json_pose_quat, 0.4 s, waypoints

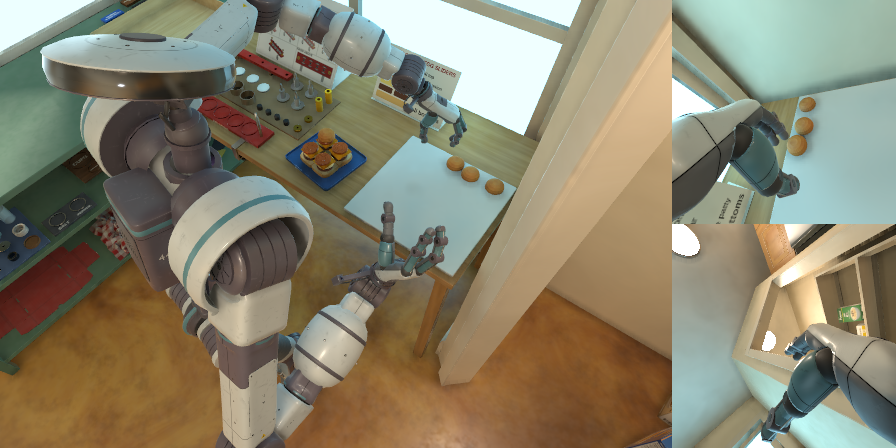R 326 -288 1248, 48 34 81, -7 -91 42, 119, tips 21 -14 152, 30 130 154, 6 130 154. L 773 -7 964, -2 -1 -100, -71 71 0, 67, tips 21 -14 154, 34 -102 155, 9 -102 155. Base. Camera -79 -601 1998, 32 45 -83, 77 -64 -5
{"right": {"position": [0.326, -0.288, 1.248], "rotation": [0.085, 0.235, 0.198, 0.948], "gripper": 0.119, "thumb": [0.021, -0.014, 0.152], "index": [0.030, 0.130, 0.154], "middle": [0.006, 0.130, 0.154]}, "left": {"position": [0.773, -0.007, 0.964], "rotation": [0.010, 0.383, -0.924, 0.002], "gripper": 0.067, "thumb": [0.021, -0.014, 0.154], "index": [0.034, -0.102, 0.155], "middle": [0.009, -0.102, 0.155]}, "base": [0.000, 0.000, 0.000]}

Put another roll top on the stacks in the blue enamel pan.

{"right": {"position": [0.326, -0.288, 1.249], "rotation": [0.085, 0.234, 0.200, 0.948], "middle": [0.006, 0.130, 0.155]}, "left": {"position": [0.812, -0.056, 0.932], "rotation": [0.003, 0.500, -0.866, 0.007], "thumb": [0.021, -0.015, 0.154]}}
